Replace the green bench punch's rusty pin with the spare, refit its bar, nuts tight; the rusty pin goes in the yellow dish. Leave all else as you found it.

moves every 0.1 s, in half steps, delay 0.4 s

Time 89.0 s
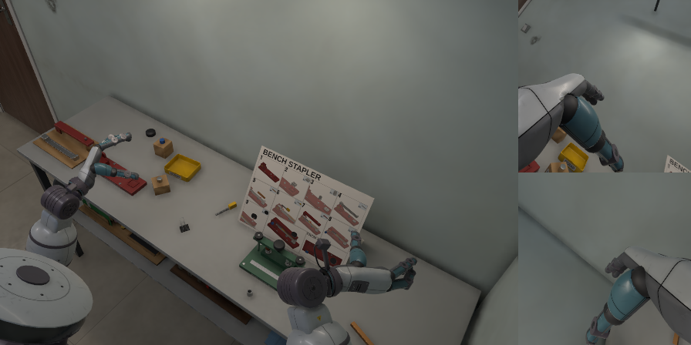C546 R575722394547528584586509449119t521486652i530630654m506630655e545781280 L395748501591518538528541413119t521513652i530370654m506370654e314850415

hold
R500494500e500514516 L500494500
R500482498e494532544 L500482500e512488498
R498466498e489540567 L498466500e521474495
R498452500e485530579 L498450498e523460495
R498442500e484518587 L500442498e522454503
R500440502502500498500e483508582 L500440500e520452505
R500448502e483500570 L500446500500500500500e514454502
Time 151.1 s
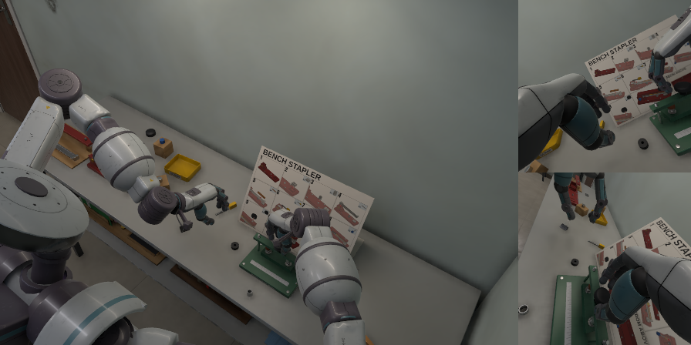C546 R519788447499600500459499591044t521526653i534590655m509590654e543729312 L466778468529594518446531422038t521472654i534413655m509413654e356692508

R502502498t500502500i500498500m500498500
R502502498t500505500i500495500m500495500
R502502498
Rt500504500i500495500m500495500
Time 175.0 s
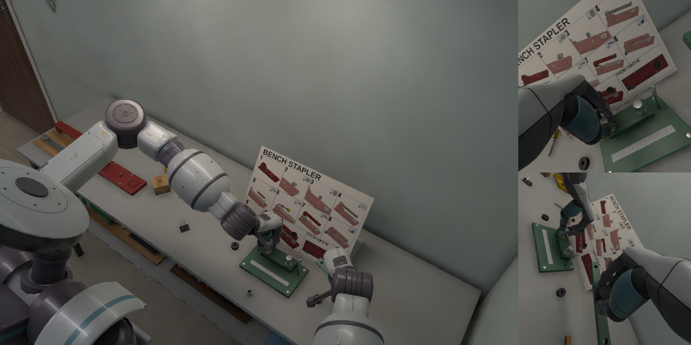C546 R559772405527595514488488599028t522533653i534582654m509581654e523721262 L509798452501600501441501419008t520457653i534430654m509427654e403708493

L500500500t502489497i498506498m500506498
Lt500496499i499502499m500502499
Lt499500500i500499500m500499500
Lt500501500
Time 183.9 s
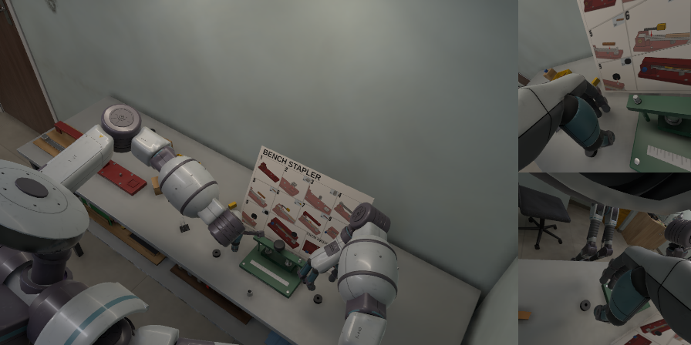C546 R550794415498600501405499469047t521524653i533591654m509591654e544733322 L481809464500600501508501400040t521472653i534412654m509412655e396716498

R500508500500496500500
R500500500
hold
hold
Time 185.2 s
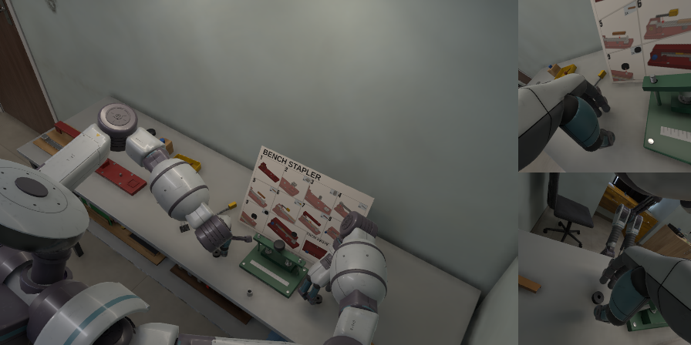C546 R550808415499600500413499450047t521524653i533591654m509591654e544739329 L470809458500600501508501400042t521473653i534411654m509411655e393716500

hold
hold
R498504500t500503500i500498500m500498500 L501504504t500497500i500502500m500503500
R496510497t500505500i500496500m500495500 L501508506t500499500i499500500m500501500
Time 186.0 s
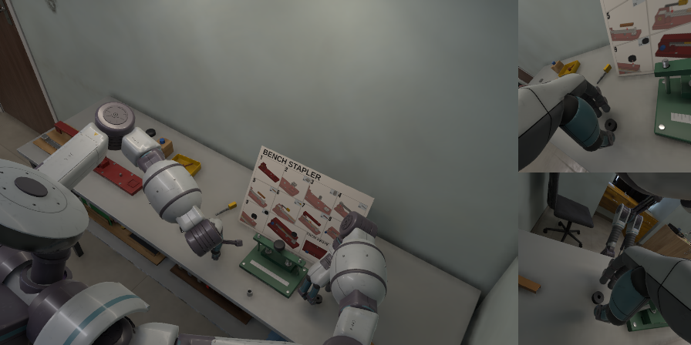C546 R550809415499600500413499450044t521525653i533590654m509590654e544738329 L465810456500600501508501400039t521472653i534412654m509412655e391716501

R500516500t500499500i500499500m500499500 L500514500t500500501i500501500m500501500
R500512500t500501500i501500500 L500512500t500499500
Rt501511498i500495499m499494498 Lt501494499i500503500m500503500
Rt502523494i499489497m499488496 L500504500t500501500i500501500m500501500
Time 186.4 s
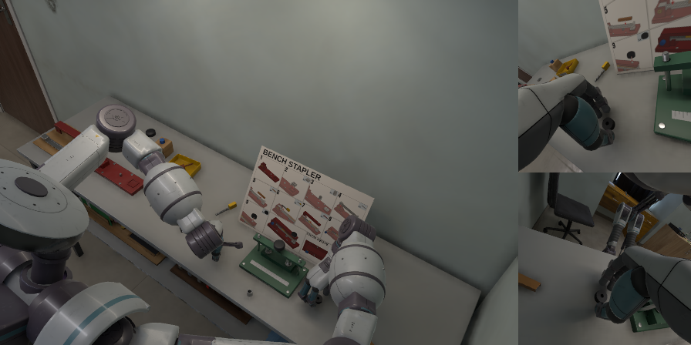C546 R550813415499600500413499450037t521529653i533587654m509586654e544740329 L465813456500600501508501400037t521470653i534412654m509414654e391718501

Rt503528491i498486496m499486495 Lt500501500i500501500m500499500
Rt499490502i500503501m501505502 Lt500504501
Rt498486503i500505502m501507503 Lt500504501m500499500
Rt498485503i501505502m501508503 Lt500504501
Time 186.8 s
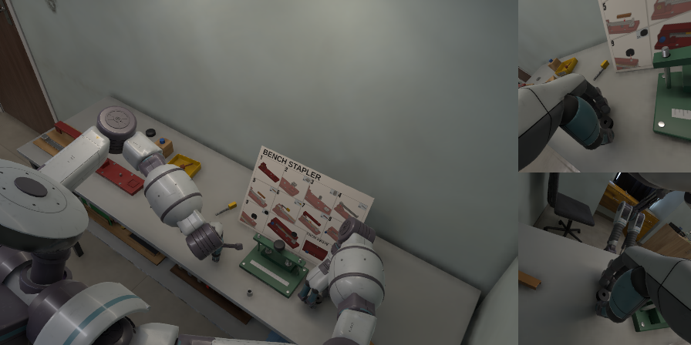C546 R550815415499600500413499450026t522536652i534584654m509582653e544741329 L465815456500600501508501400030t522466653i534415654m509416654e391720501

Rt499491502m500504501 Lt500505501
Rt500503501i500497500m500495500 Lt500499500i500503500m500503500
Rt500507500i500494500 Lt500496500i500504500m500505500
Rm500494500 Li500504500
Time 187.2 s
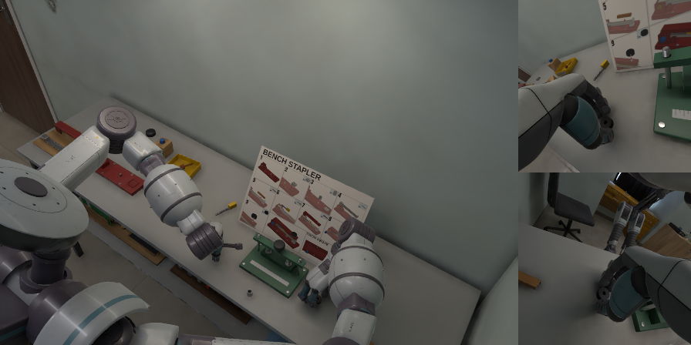C546 R550814415499600500413499450030t522534652i533584654m509584655e544741329 L465815456500600501508501400031t521467653i534415654m509415654e391720501

Rt500508500i500494500m500494500 Li500504500m500505500
Rt501506500i500494500m500494500 Lt500496500i500504500m500505500
Rt501506500i500494500m500494500 Lt500495500i500504500m500505500
Rt501504499i500499500m500498499 Li500504500m500505500
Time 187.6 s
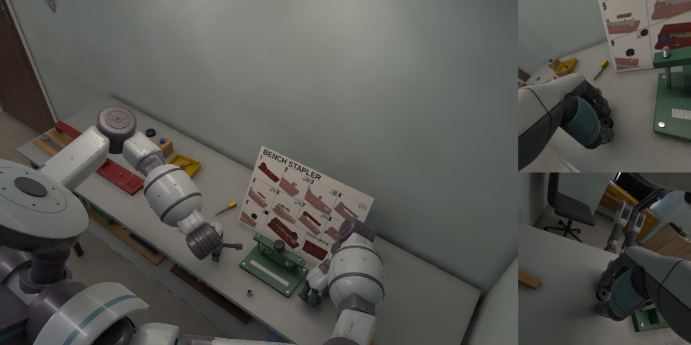C546 R550814415499600500413499450028t521533654i534582655m509581655e544741329 L465815456500600501508501400028t521466653i534418654m509418654e391720501

Rt501509498i499497499m500497498 Lt500499500i500504500m500499500
Rt501515496i499495498m499495497 Lt500495499i500501500m500501499
Rt501518495i499493497m499493497 Lt501490497i499502499m500504498
Rt501517495 Lt501484496i499505498m500507498
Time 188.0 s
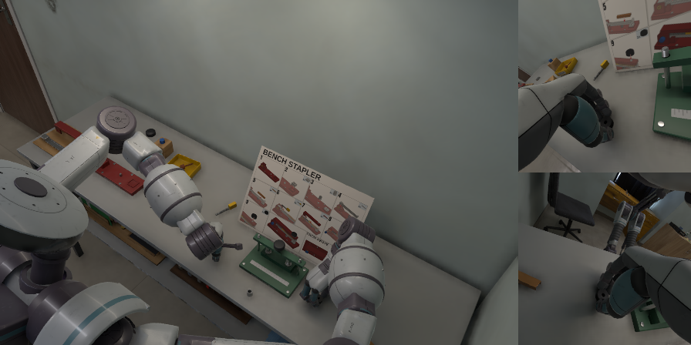C546 R550814415499600500413499450020t521536654i534576655m509576656e544741329 L465815456500600500508500400022t521465654i534422654m509423655e391720501

Ri499492498m500492497 Lt501484496i499506498
Lm499507498
Ri498492498 Li499506498
R500500500 L500496502
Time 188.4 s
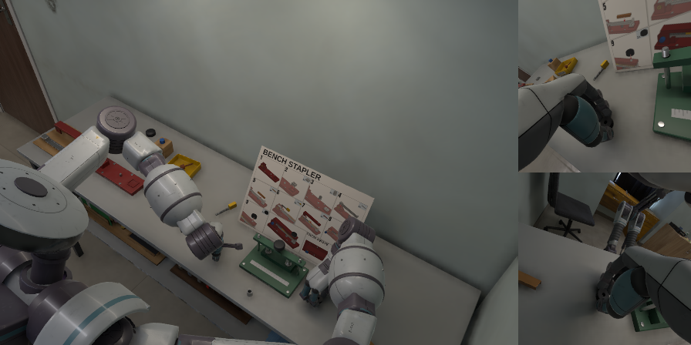C546 R550814415499600500413499450018t521538654i534576655m509576655e544741329 L465815456500600500508500400020t521464653i534423655m509424654e391720501

R500490500 L500488502
R500470500 L500466500e498476500
R500444500 L500440500e494458501
R500420500e505468495 L500414500e490436501
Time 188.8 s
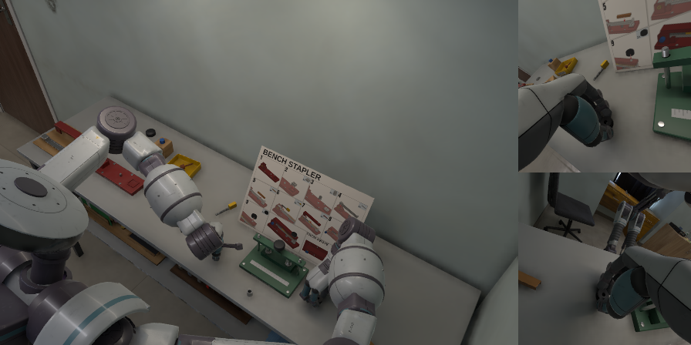C546 R550814415499600500413499450018t521538653i534576655m509576655e544741329 L465815456500600501508501400018t521463653i534423654m509425655e391720501

R500406500e505464495 L500402500e493402491
R495402507e504466501 L512400500e502398486
R487410518e502474512 L532412500e509426481
R475432537e502482529 L556438501e525464479
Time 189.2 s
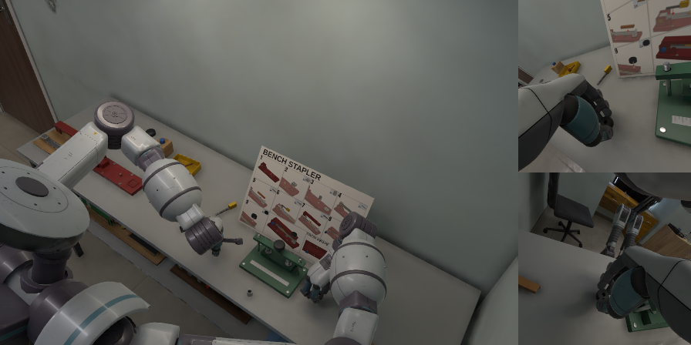C546 R550807415499600500413499450018t521538653i534576655m509576655e544739328 L465807456500600501508501400018t521462653i534423654m509424655e390715501

R464462556e502486545 L576468504e544486476
R455486565498500500500e501480555 L584492505e552502471
R453498566e500482559 L586498505e554506473
R458504559e497492552 L582500503e551508468
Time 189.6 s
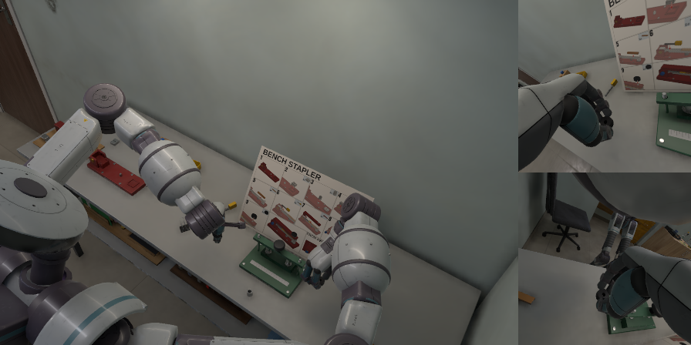C546 R548788417499600500413499450018t521538653i534576655m509576655e545732328 L469788456500600501508501400018t521462653i534423654m509424655e390698499

R463510548 L583500501e553512469
R477512533 L576506502e548514470
R490508517 L566514503e542514473
L544514502
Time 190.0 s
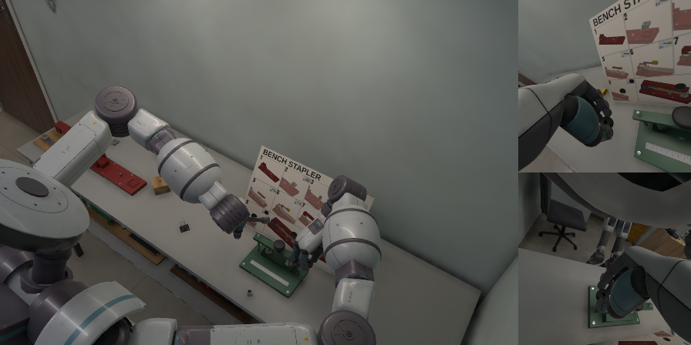C546 R539785430500600499413499450018t521538653i534576655m509576655e545729339 L486785457499600501508501400018t521462653i534423654m509424655e399697494

R500498500 L520506501
hold
hold
hold
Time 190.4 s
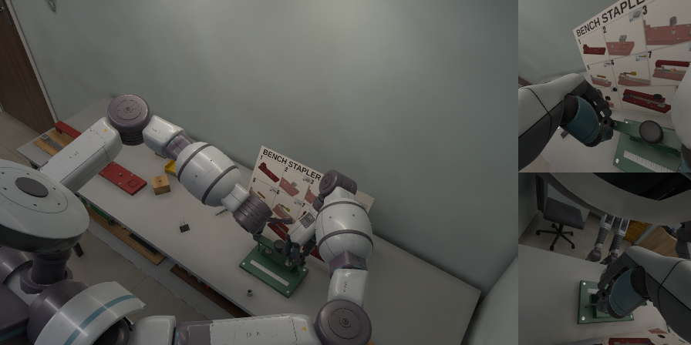C546 R535786435499600499413499450018t521538653i534576655m509576655e544730345 L500787458499600500508500400018t521462653i534423654m509424655e409699488

R500504500 L500502500
R500506500 L500502500
R500508500 L498504500
R500506500 L498506500
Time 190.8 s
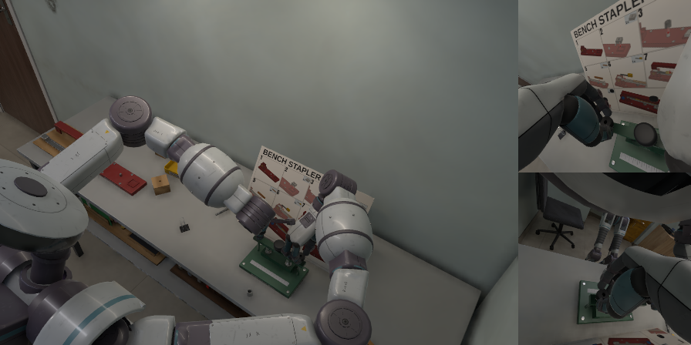C546 R535786435499600499413499450018t521538653i534576655m509576655e544729345 L501787458500600501508501400018t521462653i534423654m509424655e410700486

R498508500 L500510500
R498510500 L500512500
R500512500 L500512500
R500512500 L500510500
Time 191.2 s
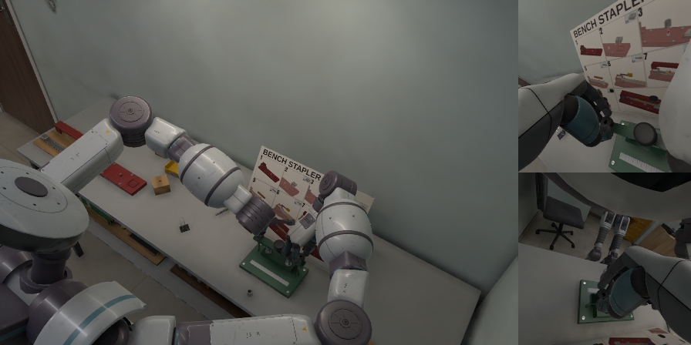C546 R535787435499600499413499450018t521538653i534576655m509576655e544730345 L501788458500600501508501400018t521462653i534423654m509424655e410700487

hold
R500502500
hold
L500500500t502486496m500507496
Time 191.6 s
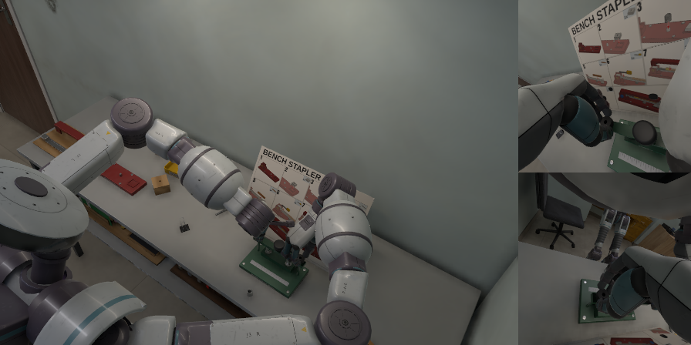C546 R535789435499600499413499450018t521538653i534576655m509576655e544730345 L501790458500600501508501400018t521462653i534423654m509424655e411702487

hold
R500502500t501508498i499496499m500496499 L500502500t501493498i499503499m500504498
R502504500t500499500i500499500m500499500 L502504500t499500500i500500501m500500501
R502506500i500501500m500501500 L502506500i500499500m500499501
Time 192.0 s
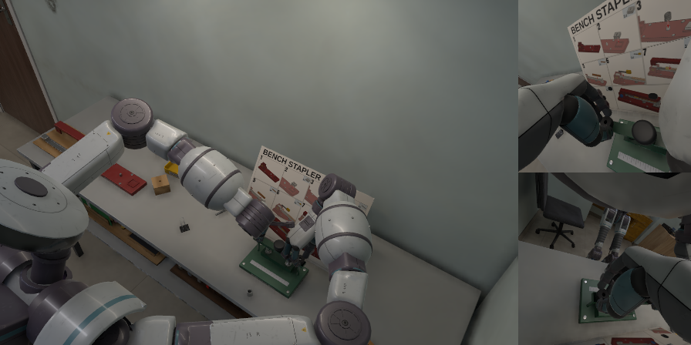C546 R535790435499600499413499450018t521538653i534576655m509576655e544731345 L501790458500600501508501400018t521462653i534423654m509424655e411702487

Lt500501500
Rt500499500i500501500m500501500 Li500499499m500499500
R502504500i500501500m500501500 Lt500501500i500499500m500499500
Rt500495500i500505500m500505500 L502502500t500505500i500495500m500494500
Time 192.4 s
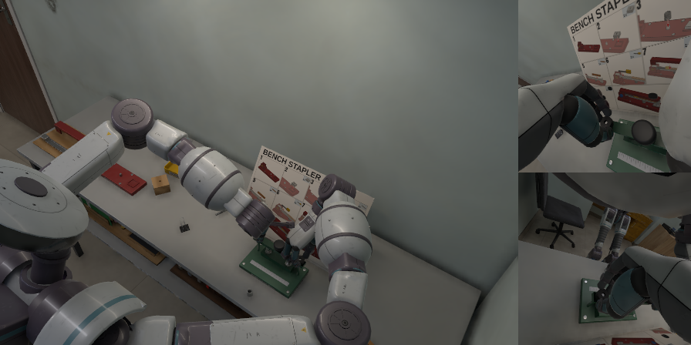C546 R535790435499600499413499450020t521537654i534577655m509577655e544731345 L501791458500600501508501400020t521464653i534422655m509424655e411702487

R500502500i499507499m500507499 Li500495500m500492499
Ri500505499 Lt501503500
Rt501499500i500502500m500502500 Lt501500500m500498500
Ri500499500
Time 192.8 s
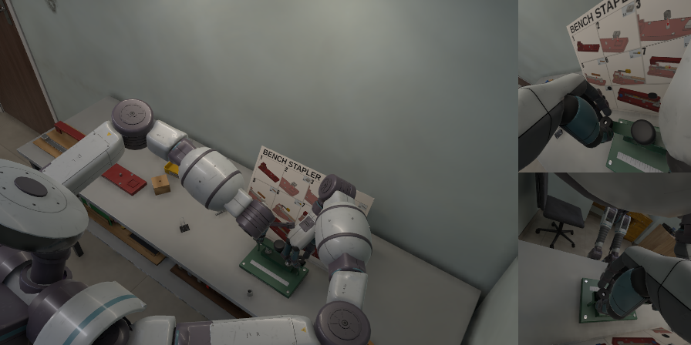C546 R535791435499600499413499450023t521536654i534579655m509579655e544731345 L501791458500600501508501400023t521465653i534421654m509422655e411703487

Rt501504500i500499500m500498500 Lt500496500i500501500
Rt500507500i500496500m500495500 L498500500t500494500i500504501m500504500
R500500500500502500500i500495500m500494500 Lt500494500m500506500
Rt500505500i500495500m500495500 L498500500500502500500t500495500i500505500
R500500500500502500500t500500499i500495500m500494500 Lt500500499i500506500m500506500
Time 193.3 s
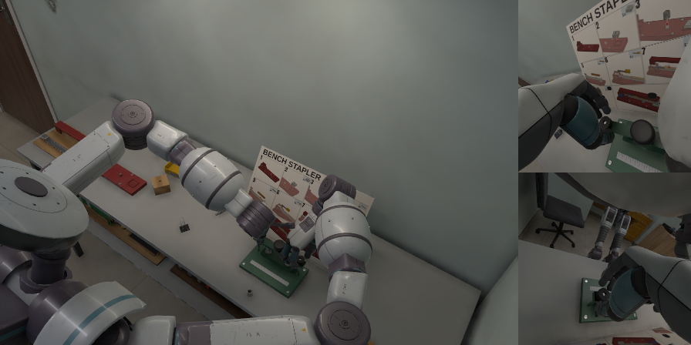C546 R535791435499600499413499450033t521532654i534585655m509585655e544731345 L502791458500600501508501400032t521469653i534417654m509415655e411703487

R500500500500502500500i500495500m500499500 L500500502500502500500t500501500i500507500m500506500
R500500500500506500500t500504499i500499500m500498499 L500500502500506500500t500499500i499502500m500501500
R500500500500522500500t501510498i499498499m499497498 L500502500500522500500t500492499i499502499m500501499
R500500500500542500500t501515497i499496498m499494497e504502484 L500502498500542500500t501485497i499503498m500503498e471484518
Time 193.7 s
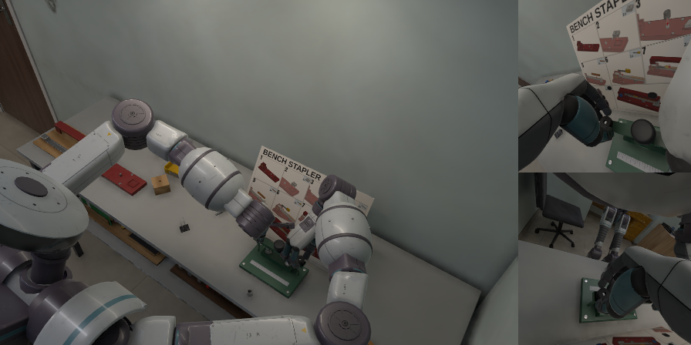C546 R535791435499600499413499451022t521537654i534580655m509579655e544731345 L501791458500600501508501400022t522463654i534421655m509421655e411703487

R500500498500564500500t501511497m499495498 L498502500500564500500t501483495i499507497m500505497
R498500498502580500500t501511497e504498424 L498500500500580500500m500506497e434478540
R498500498502588500500t501512497i499494498m500495498 L496500501500588500500t501484496i499508498m500507497
R498500498502590500500t502514496m500494498 L496500501498590500500t501485496e417490545
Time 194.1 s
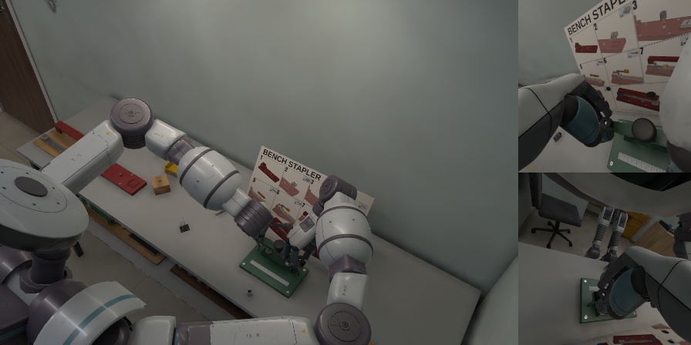C546 R535791435499600499410499456020t521538653i534578655m509578655e544732344 L501791458500600501501501400021t522464654i534423655m509423655e410702488

R498500498502590500500t502515496 L498500502498590500500e416492543
R498500498502590500500 L496500501498590498500e418494537
R496500497502590500500e488488408 L496502501498590498500
R496500499502590500500 L498500502498588500500
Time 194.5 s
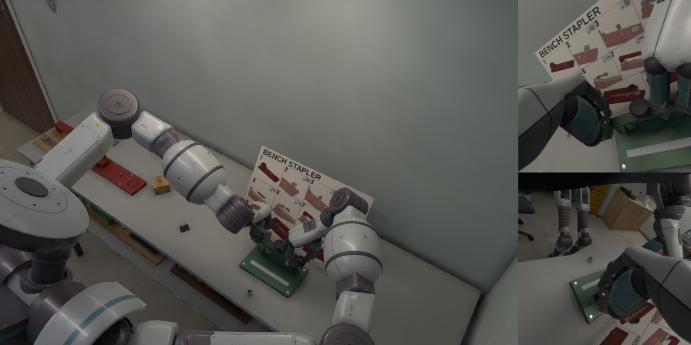C546 R535791435500600499400500506018t521539653i534578654m509577654e545731331 L501792458499600502452501412018t522462653i534423655m509423654e398699494

R496500499502578500500 L498500502496578499500e460482511
R496500499502566500500 L498502502496568499500e478472501
R496500499502558500500 L498502502498560500500
R496500499502556500500 L498500502498554500500
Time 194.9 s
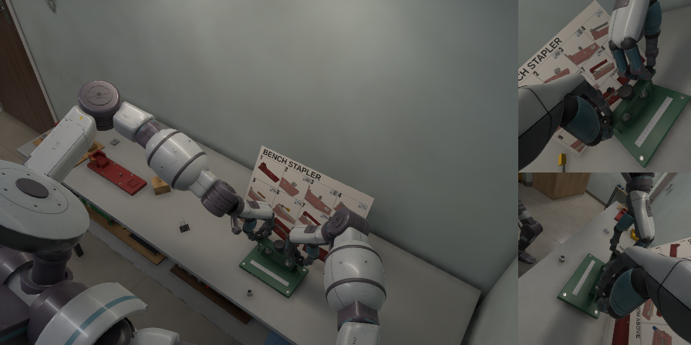C546 R535791435500600499423500563018t520539653i534578654m509577654e543730312 L501792458500600502410501457018t522461653i535423655m509423654e383697501

R496500501502552498500 L500500502498550500500e488532513
R496500501502550498500 L500500502498550500500e483578524
R496500501500552498500 L500500502498552502500e478620529
R496500501500558498500 L500502500498558502500e489652523
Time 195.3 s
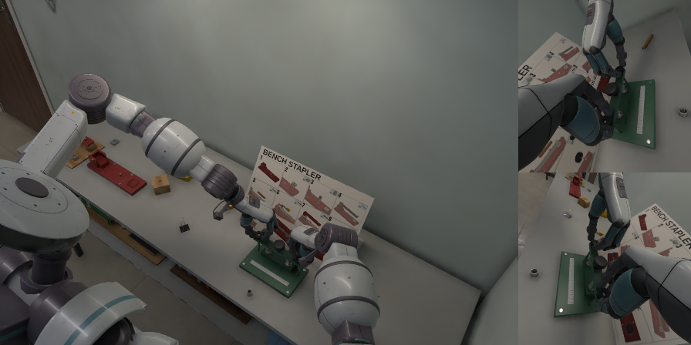C546 R535791435499600500462500593018t520539653i534578654m509577654e541727300 L501792458501600501400501506018t522461653i534423655m509422654e378692502

R496500501500564498500 L500502500500564500500e505656509
R496500501500570498500 L500500500500570500500e523642493
R496500501500574498500t504514497i499494499 L500500500500574500500
R498500502500578498500 L500502500500580502500
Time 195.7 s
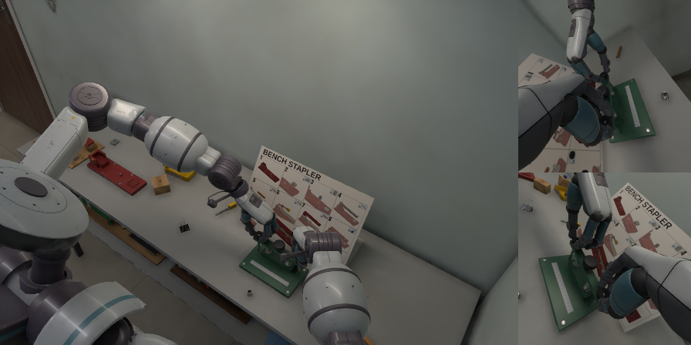C546 R535791435500600501498499600018t520539653i534578654m509577654e539726295 L501791458501600500408501540018t522461653i534423655m509422655e375705506

R498500502498584498500 L500502500502586502500e577524466
R497500504498588498500 L500502498502588502500
R497500504498590498500 L500500498502590502500e591500456
R497500504498586498500 L500500498502584502500
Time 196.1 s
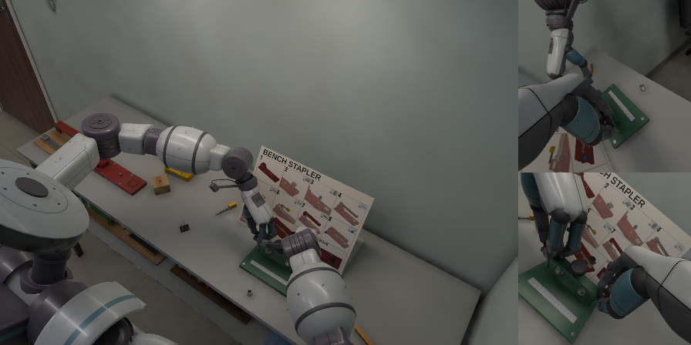C546 R535791435500600501544499590018t520539653i534578654m509577654e540727296 L501792458501600499437501578018t522461653i534424655m509423654e378732506

R497500504496572497500 L500500498504570503500e576476460
R497500504496550497500 L498500498504550503500
R498500502496526497500 L498500498504526503500e528478484
R498500502498508498500
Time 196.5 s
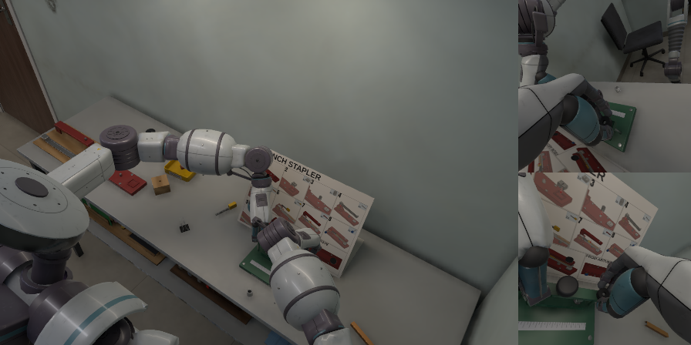C546 R535791435500600501587500549018t521539653i534578655m509577654e543729309 L501792459501600498492502600018t521462653i534425655m509423654e393737499

hold
L498500500502500500500
hold
hold
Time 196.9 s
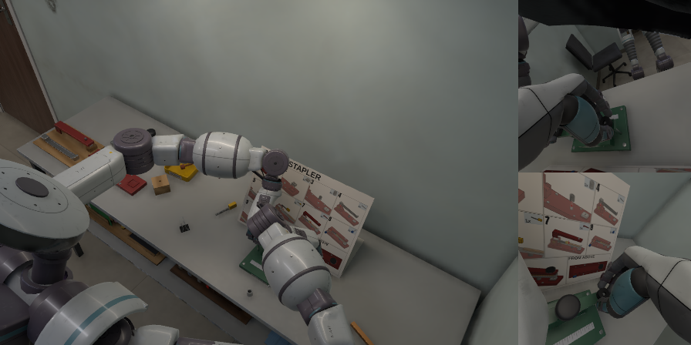C546 R534791435500600501599500514018t521539653i534577655m509577654e544732322 L501792458500600498529502596018t521463653i534425655m509424654e404734493

R500498502t503512497m500495498 L500500500502498500500t502486496i499505498m500505498
R500498502500498500500t501505499i499498499m500498499 L500500500502496500500t501494499i499502500m500502500
R500498502500494500500t500499500i500501500m500501500 L500500502502494500500t500501500i500499500m500499500
R500498502500488500500 L500500502502490500500
R500498502498472500500t500499500i500501500 L500500502502472500500t500501500
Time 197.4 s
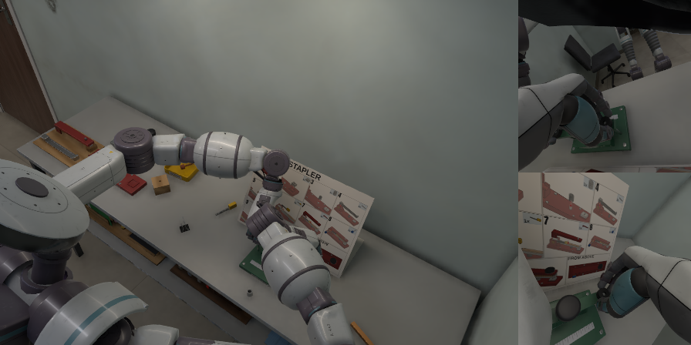C546 R534791435501600500599499514018t521539653i534578655m509577654e544732322 L501792458500600498530502595018t521463653i534425655m509424654e404733493

R500498500500450500500i500501500m500501500e493486447 L500498502502448500500i500499500m500499500e452500530
R500498500500422500500t500498500i500502500m500502500 L498498502500422500500t500502500i500498500m500498500e423496544
R500498498502404500500t500494500i500505500m500506500 L498498502500404498500t500505500i500492500m500494500
R501498496502400500500t501493499m500507499 L498498502498400498500i499491499m500493499e401484549
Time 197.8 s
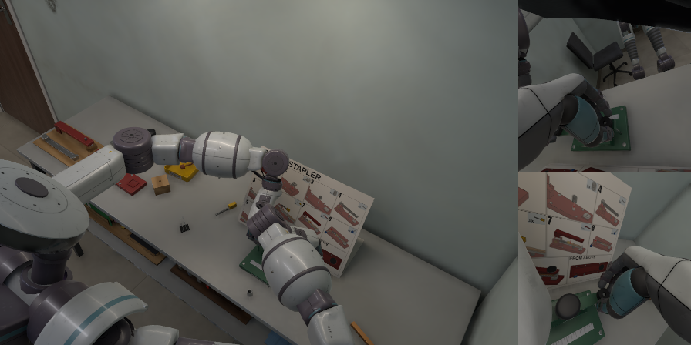C546 R534791435500600500598500519021t520537654i534579655m509579655e544732321 L501792458500600499525501597021t521465654i534424655m509422654e404733493

R503498496504406503500t501496499m500504500 L498496500499404496500t500502500i499494500
R504498499504416503500t501499500m501500500 L500496500499414496500i500499500m500498500
R504500499504424503500t500501500m500498500 L500500500499422496500m500501501e442452523
R502500500502428502500m500499500 L500500500498428498500i500501500
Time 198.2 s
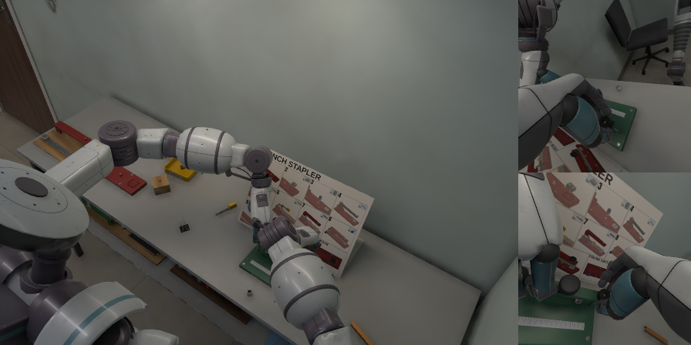C546 R534791435501600499573500568029t521533654i534582655m509583655e542729307 L501791458499600500470500595029t521468654i534419655m509418654e391733500

R504500501502432502500 L500498500498432498500m500501500
R502502500502434502500 L498500498501436496500
R502502500502436502500 L498500498501436496500e481478506
R502500500500436502500e509500525 L501498496500436498500e487530504
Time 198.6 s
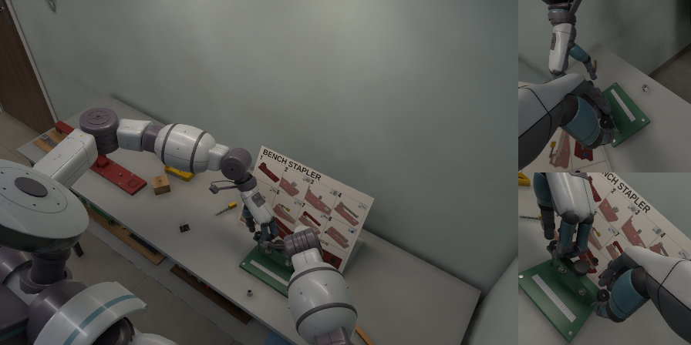C546 R535790435501600500525499597033t521531653i534584655m509585654e540727296 L501791458500600500423500563033t521469654i534416655m509415655e376726507

R502500500500432502500 L500500498500432500500e494582503
R502498502500424502500 L502498500500424498500e509584495
R500504500498418502500 L502504500502418498500
R502500502498408502500 L504498497502408498500
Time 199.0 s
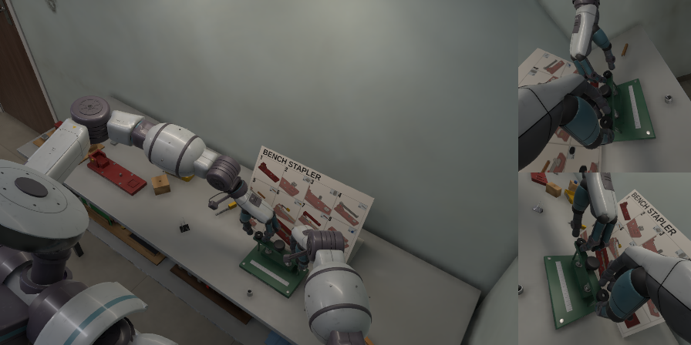C546 R535790435501600501479499598033t521531653i534584655m509585654e540728296 L501791458500600500403501523033t521469654i534416655m509416654e372716508

R502502500498400502500e517514601 L503500494502400500500e574514474
R502502502498394502500 L503500496502394500500
R499502504498390500500 L504502499504392501500e605510454
R497504504498388500500e506506620 L504502499504390501500e608506446
